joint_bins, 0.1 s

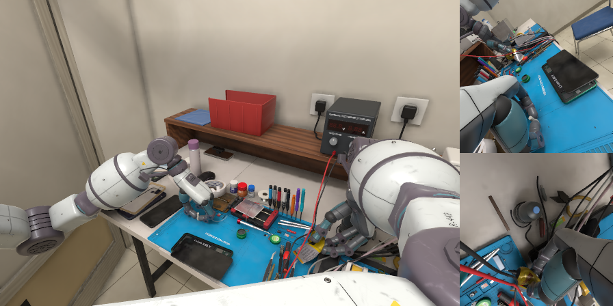R joints 119 53 -98 70 98 -97 79, 745 -426 51, -54 53 -65, 15 -70 -70, 11, tips 21 32 154, 30 66 156, 6 62 155. L joints 67 15 -34 102 -125 90 145, 684 -53 5, 3 1 -100, -14 99 0, 0, tips 24 -44 134, 27 -70 135, 9 -56 79. Torso joints 344. Camera 241 -473 560, 74 49 -47, 54 -84 -2

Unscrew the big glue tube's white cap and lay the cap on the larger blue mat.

128 128 128 128 128 128 128 0 128 128 128 128 128 128 128 128 128 128 128 128 128 128 128 128 0 128 128 128 128 128 128 128 128 128 128
